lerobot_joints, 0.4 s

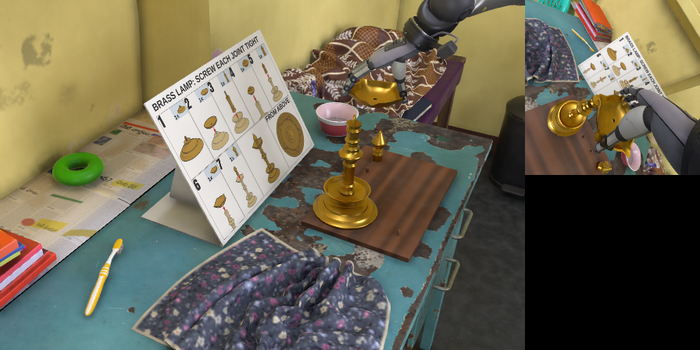R joints 102 92 80 126 63 71 -123, 438 -317 255, -3 3 -100, 95 -31 -4, 81, tips 2 3 105, 18 109 91, -1 103 100, -19 98 96. Torso joints 812. Base. Camera 750 629 734, -8 -83 -55, -100 9 1
{"j1.pos": 102.3, "j2.pos": 91.9, "j3.pos": 80.0, "j4.pos": 125.5, "j5.pos": 63.2, "j6.pos": 70.7, "j7.pos": -123.5, "grip.pos": 100, "thumb_x.pos": 1.7, "thumb_y.pos": 2.6, "thumb_z.pos": 104.9, "index_x.pos": 17.7, "index_y.pos": 108.8, "index_z.pos": 91.0, "middle_x.pos": -0.8, "middle_y.pos": 103.3, "middle_z.pos": 100.0, "ring_x.pos": -19.4, "ring_y.pos": 98.4, "ring_z.pos": 95.8, "t1.pos": 811.8, "forward.pos": 0.0, "left.pos": 0.0, "turn_left.pos": 0.0}

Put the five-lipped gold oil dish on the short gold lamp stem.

{"j1.pos": 101.4, "j2.pos": 80.7, "j3.pos": 78.1, "j4.pos": 118.5, "j5.pos": 61.4, "j6.pos": 69.3, "j7.pos": -118.0, "grip.pos": 94, "thumb_x.pos": -0.1, "thumb_y.pos": 18.1, "thumb_z.pos": 105.8, "index_x.pos": 17.8, "index_y.pos": 108.3, "index_z.pos": 90.4, "middle_x.pos": 0.8, "middle_y.pos": 98.0, "middle_z.pos": 102.1, "ring_x.pos": -18.7, "ring_y.pos": 90.2, "ring_z.pos": 98.8, "t1.pos": 811.9, "forward.pos": 0.0, "left.pos": -0.1, "turn_left.pos": 0.0}
